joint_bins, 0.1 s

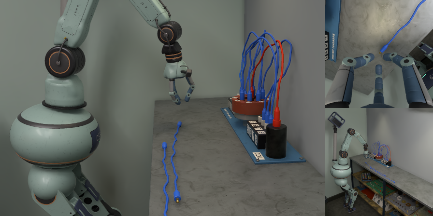R joints 8 11 124 14 31 163, 397 -34 110, 12 9 -99, -99 6 -12, 26, tips 0 -21 147, 18 10 147, -18 10 147. Torso joints 276. Base. Camera 331 -1387 432, 0 97 -25, 100 -1 -5

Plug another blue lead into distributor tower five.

129 132 128 132 128 130 47 128 128 128 128 128 128 128 128 128 128 128 128 128
